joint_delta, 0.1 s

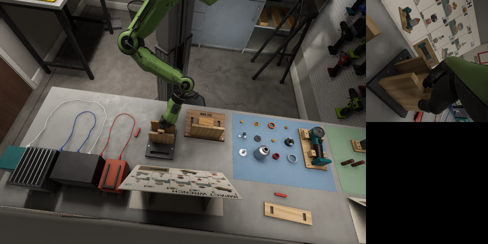R joints -24 49 108 -92 64, 261 -514 117, -42 -28 -86, 55 -83 0, 17, tips 15 28 125, 24 60 126, 6 62 126, -10 40 66. Torso joints 926. Base. Camera 560 -828 940, -25 40 -88, 77 63 7

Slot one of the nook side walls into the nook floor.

R499498496509502490t500505499i500493499m500494499r500500499 B500500500
